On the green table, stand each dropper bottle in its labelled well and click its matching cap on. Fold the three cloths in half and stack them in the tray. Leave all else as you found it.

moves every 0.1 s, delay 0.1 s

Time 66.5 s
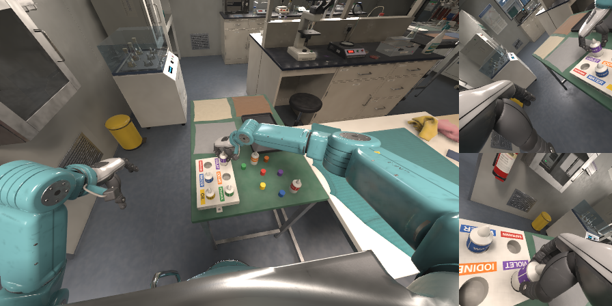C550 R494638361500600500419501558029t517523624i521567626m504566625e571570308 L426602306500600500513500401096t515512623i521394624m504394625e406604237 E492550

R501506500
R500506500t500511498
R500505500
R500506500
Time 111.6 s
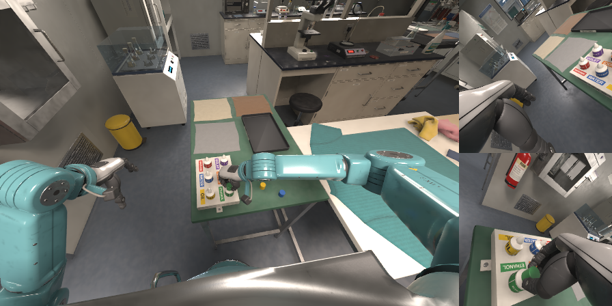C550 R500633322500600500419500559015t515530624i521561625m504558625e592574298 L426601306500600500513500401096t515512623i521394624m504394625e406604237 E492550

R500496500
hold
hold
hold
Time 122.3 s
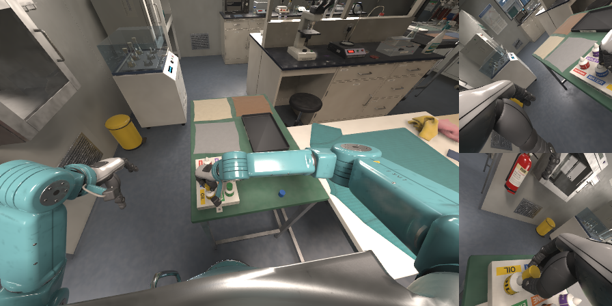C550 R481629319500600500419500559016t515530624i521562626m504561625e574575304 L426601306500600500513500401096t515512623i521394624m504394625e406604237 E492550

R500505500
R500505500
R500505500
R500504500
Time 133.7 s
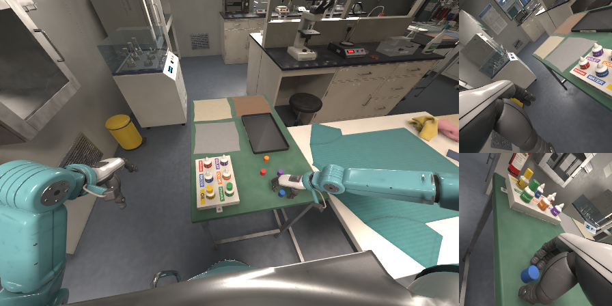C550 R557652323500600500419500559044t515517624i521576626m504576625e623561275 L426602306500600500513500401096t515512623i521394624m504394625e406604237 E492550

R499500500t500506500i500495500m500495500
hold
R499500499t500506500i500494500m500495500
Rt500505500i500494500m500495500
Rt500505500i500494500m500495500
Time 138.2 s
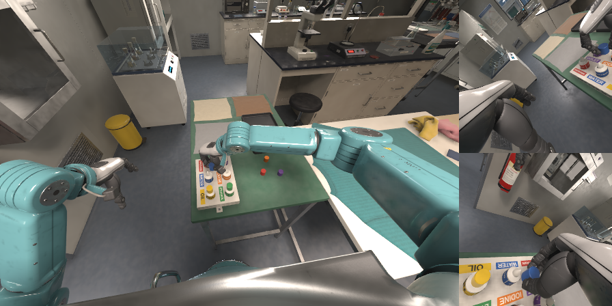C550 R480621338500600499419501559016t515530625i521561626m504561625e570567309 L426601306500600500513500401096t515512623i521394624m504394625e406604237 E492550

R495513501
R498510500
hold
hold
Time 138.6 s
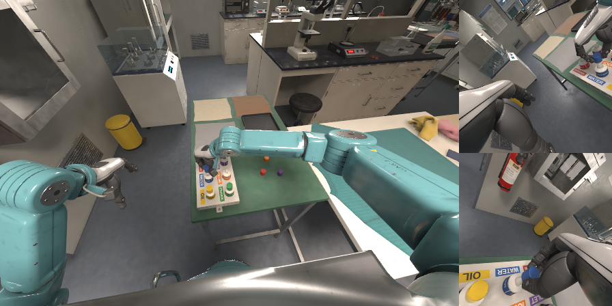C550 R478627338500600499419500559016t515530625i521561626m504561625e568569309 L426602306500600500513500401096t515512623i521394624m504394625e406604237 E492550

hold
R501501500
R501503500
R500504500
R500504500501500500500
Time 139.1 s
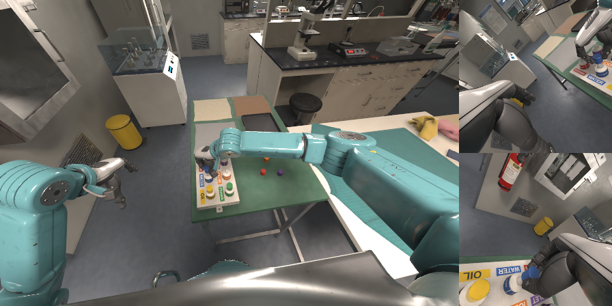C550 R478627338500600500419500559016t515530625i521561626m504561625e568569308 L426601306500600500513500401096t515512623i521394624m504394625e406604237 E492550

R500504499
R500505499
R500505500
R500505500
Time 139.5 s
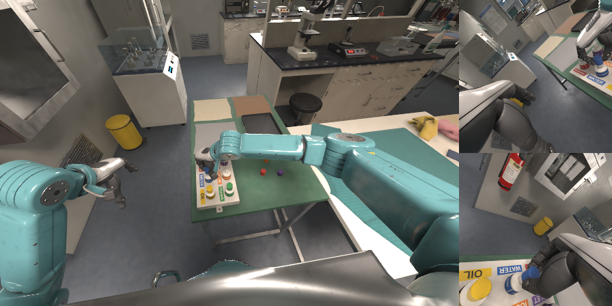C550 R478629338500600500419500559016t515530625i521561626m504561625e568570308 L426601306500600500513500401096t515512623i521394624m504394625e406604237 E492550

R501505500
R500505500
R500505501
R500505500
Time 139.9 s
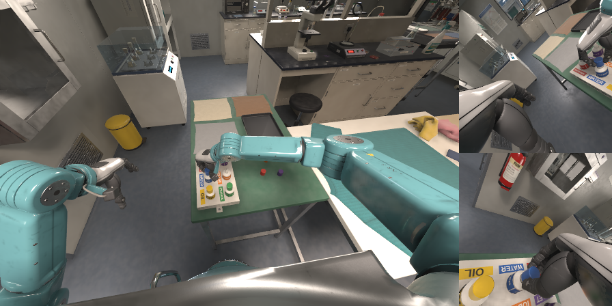C550 R478631338500600500419500559016t515530625i521561626m504561625e568571307 L426601306500600500513500401096t515512623i521394624m504394625e406604237 E492550

R500504500
R500504500
R500505500
R500505500
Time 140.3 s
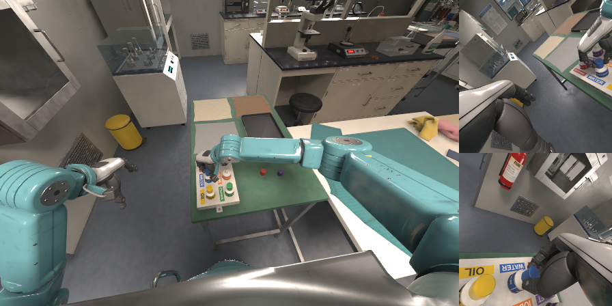C550 R478633338500600501419500559016t515530625i521561626m504561625e568572307 L426601306500600500513500401096t515512623i521394624m504394625e406604237 E492550

R500500500
hold
hold
hold
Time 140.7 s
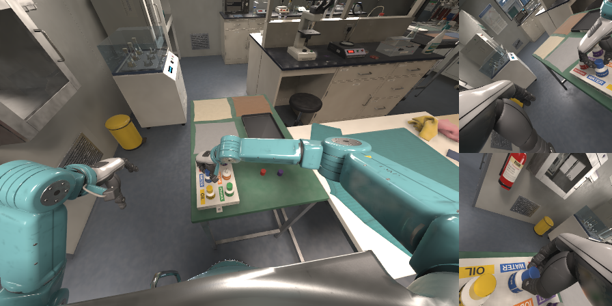C550 R478633338500600501419500559016t515529625i521560626m504561625e568572307 L426602306500600500513500401096t515512623i521394624m504394625e406604237 E492550

hold
hold
hold
R500502499t504519494i499486495m500496498
R500505499t505526491i499481493m500493497
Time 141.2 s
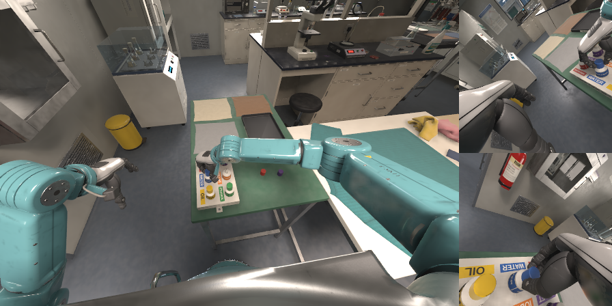C550 R478633338500600501419500559016t515529625i521560626m504561625e568572307 L426601306500600500513500401096t515512623i521394624m504394625e406604237 E492550

R500507500t504527491
R500509500i499481492
R500510500
R501511499
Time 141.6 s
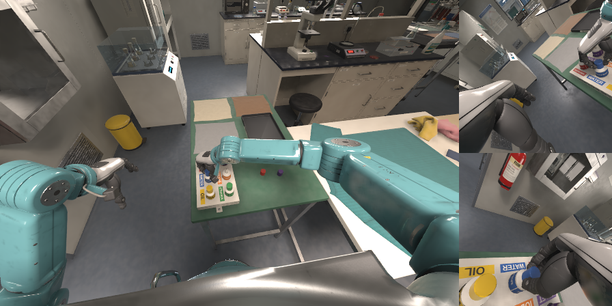C550 R477634339499600501419499559014t515530625i522559626m504559624e567573307 L426601306500600500513500401096t515512623i521394624m504394625e406604237 E492550

R501511499
Rt503527490i498484494
R501511500
hold
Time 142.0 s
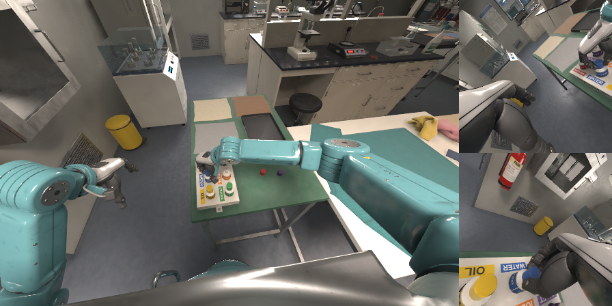C550 R477634339499600501419499559014t515530625i523558625m504559624e567573307 L426601306500600500513500401096t515512623i521394624m504394625e406604237 E492550

R501511499
hold
hold
hold
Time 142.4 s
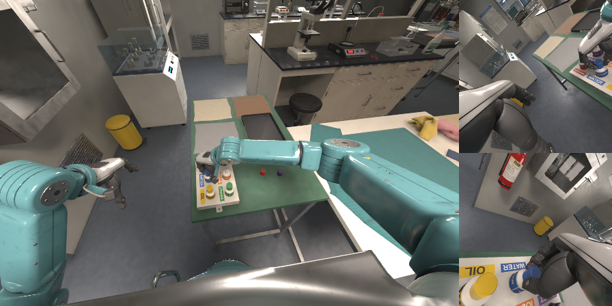C550 R478634339499600501419499559013t515530624i523558625m504559624e567573307 L426601306500600500513500401096t515512623i521394624m504394625e406604237 E492550

R501511500
hold
hold
R501509499
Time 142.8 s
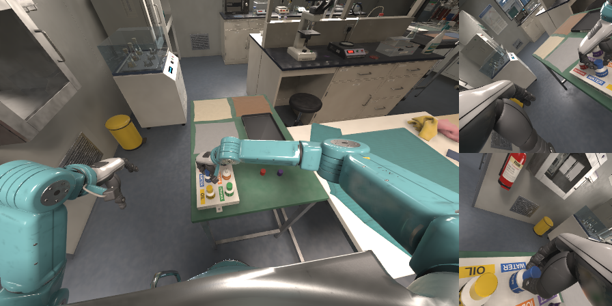C550 R478635339499600501419499559013t515530624i523558625m504559624e567573307 L426601306500600500513500401096t515512623i521394624m504394625e406604237 E492550

R501506499
R500504500
R500502500
R500500500
R500498500
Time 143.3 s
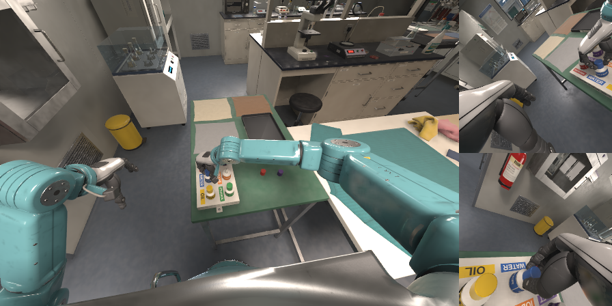C550 R478634338500600501419499559013t515531624i523558626m504560625e568573307 L426601306500600500513500401096t515512623i521394624m504394625e406604237 E492550

R500497500
R500497500m501493497
hold
R500499500
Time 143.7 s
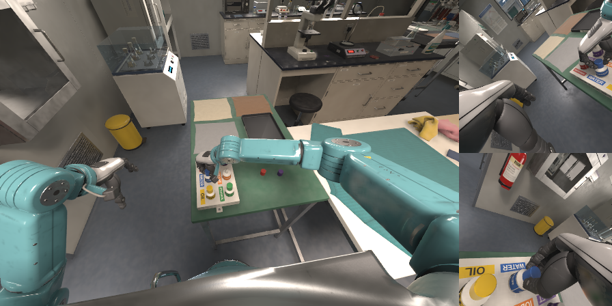C550 R478633338500600501419500559013t514531624i524558626m504560625e568573307 L426601306500600500513500401096t515512623i521394624m504394625e406604237 E492550

hold
hold
R500501500
R500502500
hold
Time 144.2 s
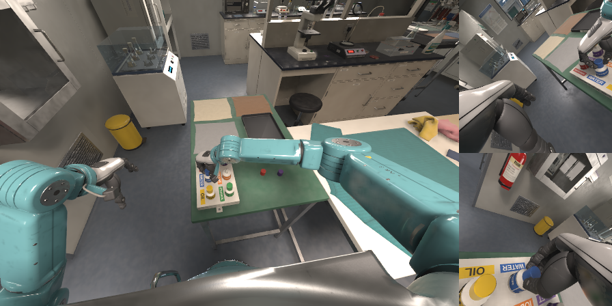C550 R478633338500600501419500559014t514531624i524558626m505560625e568573307 L426601306500600500513500401096t515512623i521394624m504394625e406604237 E492550

R500502500
hold
hold
hold
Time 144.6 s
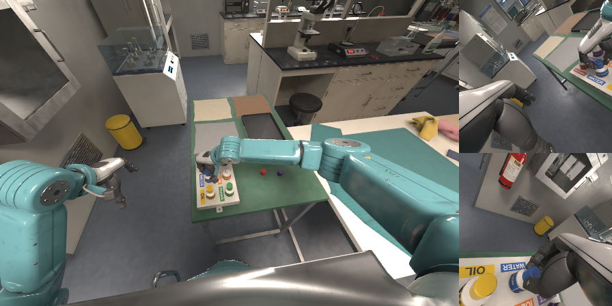C550 R478634338500600501419500559014t514531624i524558626m505560625e568573307 L426601306500600500513500401096t515512623i521394624m504394625e406604237 E492550

Rt502513496i498491497m500496498
Rt499500500i500499500m500499500
Rt500499500i500501500m500501500
Rt500499500i500502500m500502500
Rt501499500i500502500m500503500
Rt500498500i500503500m500503500
Rt501493499i500511499m500509500
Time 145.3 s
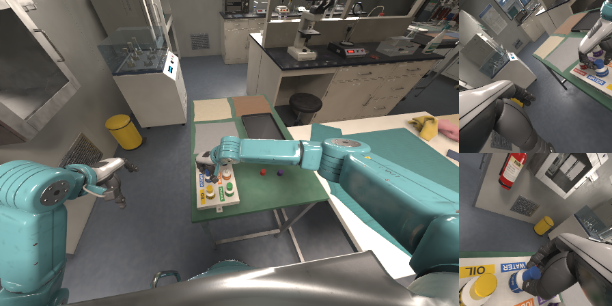C550 R478634338500600501419500559019t514528625i524561626m504563625e568573307 L426601306500600500513500401096t515512623i521394624m504394625e406604237 E492550

Rt501489499i499515499m500513500
Rt501491500i498513500
Ri498507500
hold
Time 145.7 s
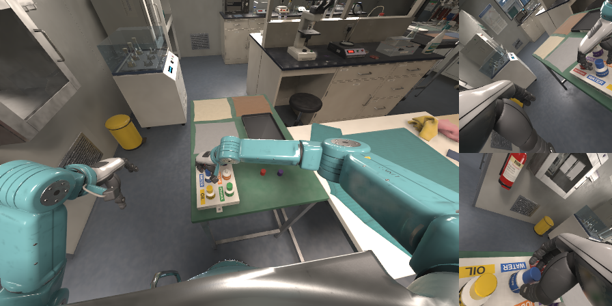C550 R478634338500600500419500559043t515518624i522576626m504575625e568573307 L426601306500600500513500401096t515512623i521394624m504394625e406604237 E492550

Ri499500500
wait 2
R500496500
R501492500
R501484500
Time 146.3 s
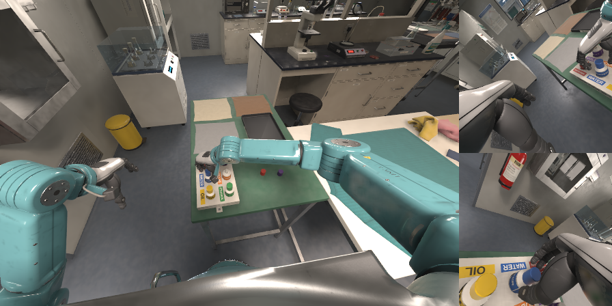C550 R478633338500600501419500559045t515517625i521576626m504576625e568572307 L426601306500600500513500401096t515512623i521394624m504394625e406604237 E492550

R502479500
R508477502
R517480504499500500500
R527488506
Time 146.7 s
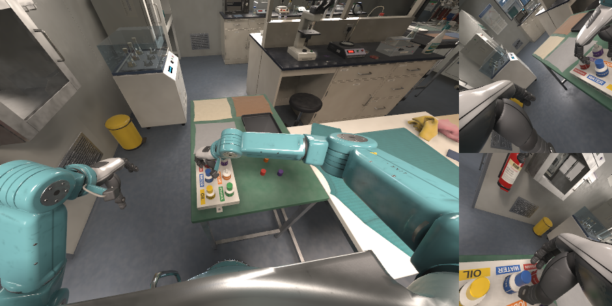C550 R480625339500600501419500559045t515517625i521576626m504576625e572568308 L426601306500600500513500401096t515512623i521394624m504394625e406604237 E492550

R535496507e530490497
R539501508
R541502508
R541503507
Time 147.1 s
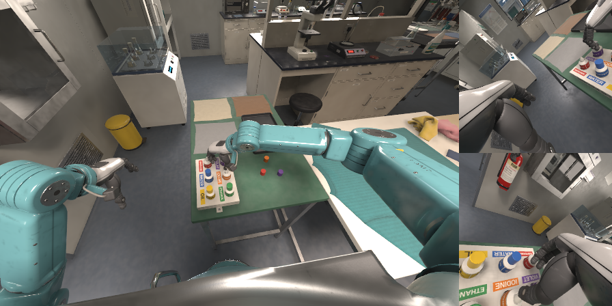C550 R495623342500600500419500559045t515517625i521576626m504576625e586565306 L426602306500600500513500401096t515512623i521394624m504394625e406604237 E492550

R541503508
R540503508
R540502508
R540502508
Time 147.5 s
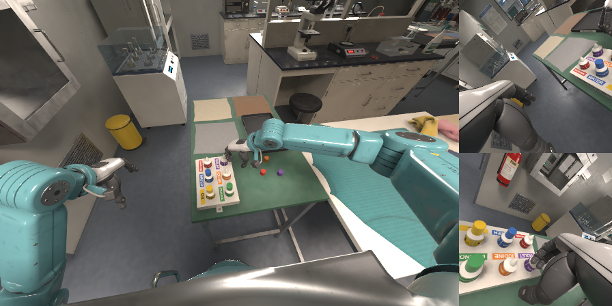C550 R512624345500600500419500559045t515517625i521576626m504576625e598563300 L426602306500600500513500401096t515512623i521394624m504394625e406604237 E492550

R541503509
R541503509
R540503508e521489487
R536507507
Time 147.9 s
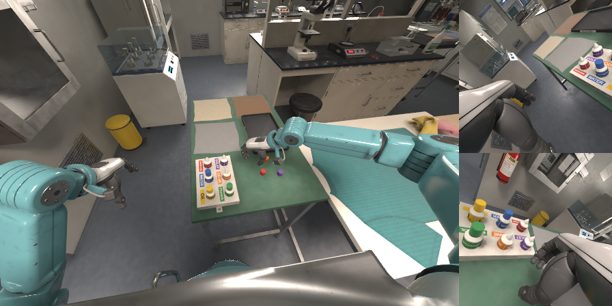C550 R529625348500600500419500559045t515517625i521576626m504576625e608559294 L426602306500600500513500401096t515512623i521394624m504394625e406604237 E492550

R530512506
R521523504
R511531502
R504538501
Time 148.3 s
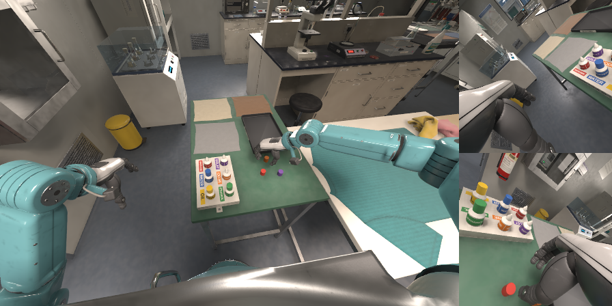C550 R540632350500600500419500559045t515517625i521576626m504576625e610561291 L426602306500600500513500401096t515512623i521394624m504394625e406604237 E492550

R501539500
R500535500
R500529500
R500520500
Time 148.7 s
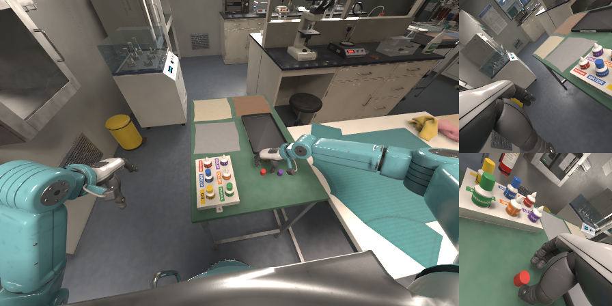C550 R541647350500600499419500559045t515517625i521576626m504576625e606568292 L426602306500600500513500401096t515512623i521394624m504394625e406604237 E492550

R499512499
R500505500
hold
hold
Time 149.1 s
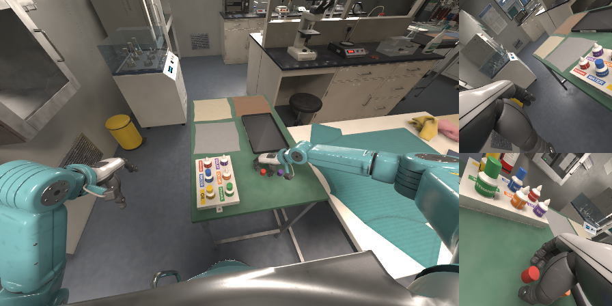C550 R541651350500600500419500559045t515517625i521576626m504576625e605569292 L426602306500600500513500401096t515512623i521394624m504394625e406604237 E492550

hold
Rt500506500i500494500m500495500
hold
Ri500494500m500495500
Rt500505500i500494500m500495500
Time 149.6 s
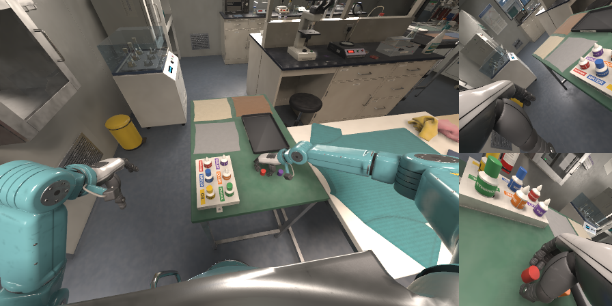C550 R541651350500600500419500559034t515522625i521571626m504572625e605569292 L426602306500600500513500401096t515512623i521394624m504394625e406604237 E492550

Rt500505500i500494500m500495500
Ri500494500m500495500
Rt500505500i500494500m500495500
Rt500505500i500494500m500495500
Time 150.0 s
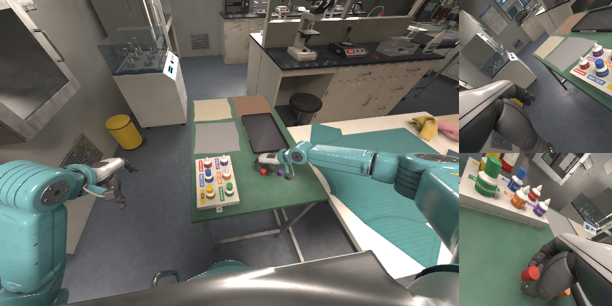C550 R541651350500600500419500559023t515527625i521563626m504566625e605569292 L426602306500600500513500401096t515512623i521394624m504394625e406604237 E492550

Rt500505500i500494500m500495500
Rt500500499i500499500m500495500
Rt500500499i500499499m500495500
Rm500495500
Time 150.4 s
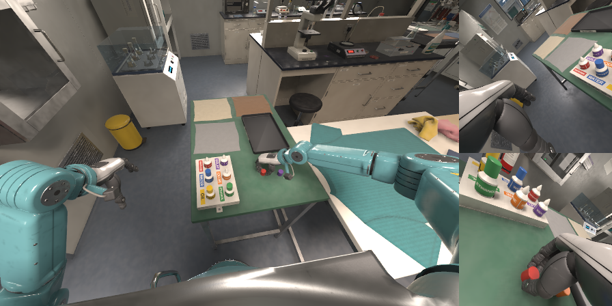C550 R541651350500600500419500559019t515527624i521562626m504560625e605569292 L426602306500600500513500401096t515512623i521394624m504394625e406604237 E492550

Rm500497500
Rt501506499i500495499m500500499
Rt501510498i499493498m500499498
Rt501509499i500494499m500499499
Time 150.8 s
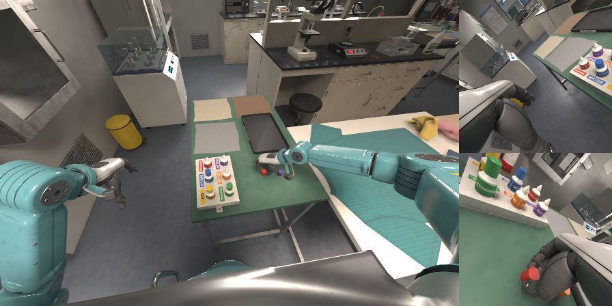C550 R541651350500600500419500559017t515528624i521560626m504559625e605569292 L426602306500600500513500401096t515512623i521394624m504394625e406604237 E492550

Rt501507499
hold
Ri499494498
hold
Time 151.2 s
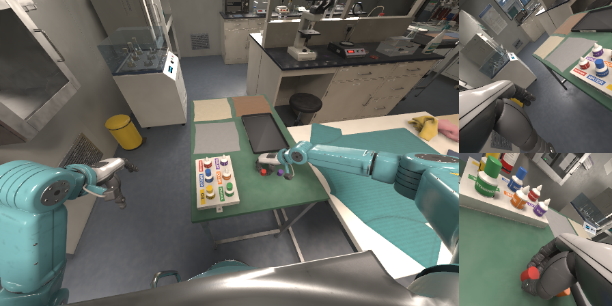C550 R541651350500600500419500559017t515528625i522561626m504559625e605569292 L426602306500600500513500401096t515512623i521394624m504394625e406604237 E492550

hold
R500497500
R500491500
R500482500
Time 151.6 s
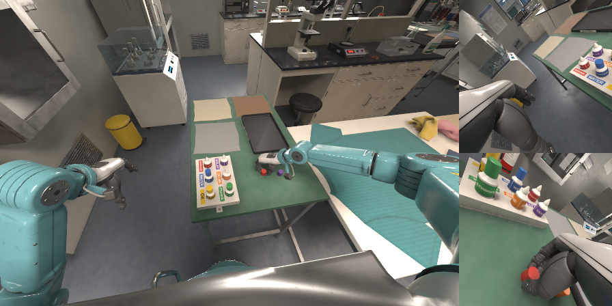C550 R541650350500600500419500559017t515528625i521560626m504559625e605569292 L426602306500600500513500401096t515512623i521394624m504394625e406604237 E492550

R500475500e508485501
R500466500
R499459500
R498455500
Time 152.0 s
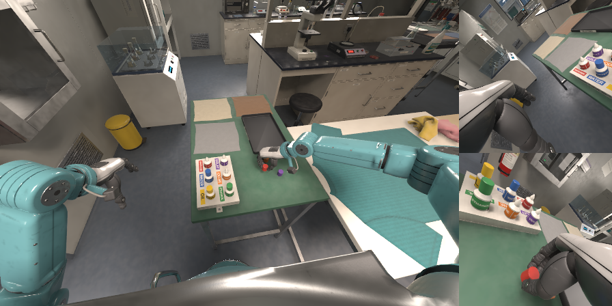C550 R540637350500600500419500559017t515528625i521560626m504559625e610562291 L426602306500600500513500401096t515512623i521394624m504394625e406604237 E492550

R496457500
R488465501
R478475503500499499500t500507498
R466486504
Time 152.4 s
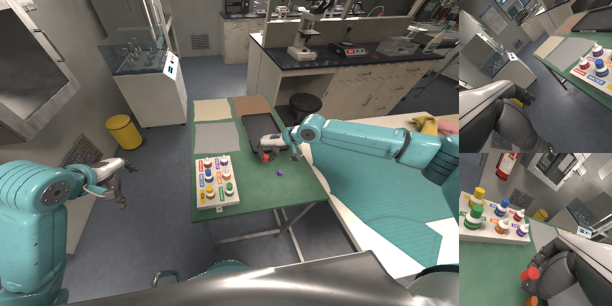C550 R536622351500600500419500558017t515528625i521560626m504559625e610557293 L426602306500600500513500401096t515512623i521394624m504394625e406604237 E492550

R458495505500500500500
R454500505e469505522
R453500505e466504522
R453500505e464505520
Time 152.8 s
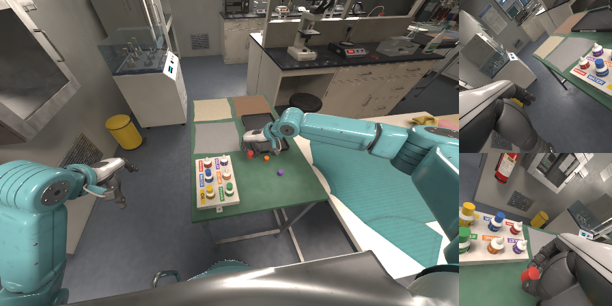C550 R517620353500600500419500558017t514528624i521560626m504559625e598559302 L426601306500600500513500401096t515512623i521394624m504394625e406604237 E492550

R453501504e462506517
R453500504e461505515
R453500505e459504513
R453500505e458504511
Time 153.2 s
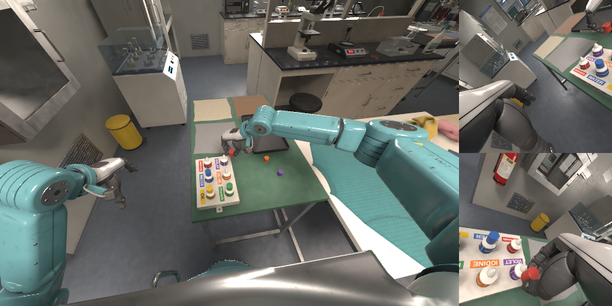C550 R498621355501600500419501558017t514528624i521560626m504559625e581561309 L426602306500600500513500401096t515512623i521394624m504394625e406604237 E492550

R453500505e457503509
R456501505e458503506
R460504504t501508498e460502503
R471509503t501509498i500494498m500498499
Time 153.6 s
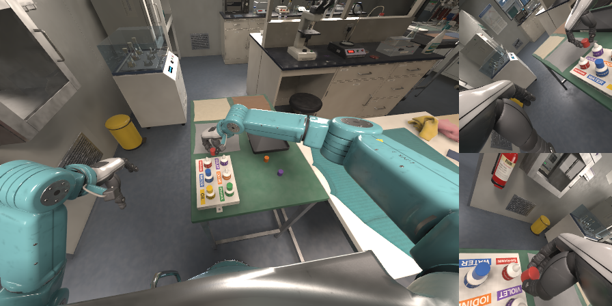C550 R479621357501600500419501558016t514528624i521560626m504559625e563562312 L426601306500600500513500401096t515512623i521394624m504394625e406604237 E492550

R483514502t501510498i500493498
R494514501
R498510500
R500506500
